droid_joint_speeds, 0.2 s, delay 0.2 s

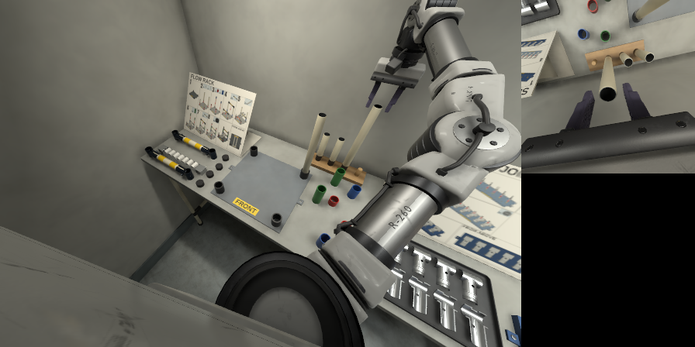R joints 42 110 -85 47 -78 107 -157, 856 -186 331, 0 0 -100, 26 97 0, 46. Torso joints 684. Base. Camera 244 22 620, 61 19 -77, 29 -96 0

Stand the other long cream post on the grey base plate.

[0.07, -0.07, -0.01, 0.15, -0.01, -0.08, 0.06, 0.58, 0.000, 0.000, 0.000, 0.00]
